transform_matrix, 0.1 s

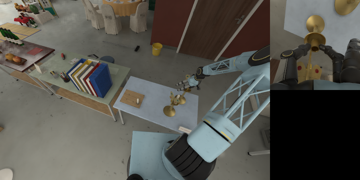R 728 -307 258, 17 2 -99, -13 99 -1, 23, tips 0 -24 175, 30 115 165, 0 21 177, -30 118 162. Base. Camera 13 208 1134, 59 4 -81, 7 -100 0
matrix: -0.976 -0.134 0.171 0.728 -0.133 0.991 0.018 -0.307 -0.172 -0.005 -0.985 0.258; gripper: 0.023; thumb: 0.000 -0.024 0.175; index: 0.030 0.115 0.165; middle: 0.000 0.021 0.177; ring: -0.030 0.118 0.162
base: 0.000 0.000 0.000

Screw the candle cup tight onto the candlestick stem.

matrix: -0.949 0.264 0.173 0.728 0.271 0.962 0.017 -0.307 -0.162 0.063 -0.985 0.260; gripper: 0.008; thumb: 0.000 -0.017 0.173; index: 0.030 0.116 0.164; middle: 0.000 0.010 0.173; ring: -0.030 0.116 0.163
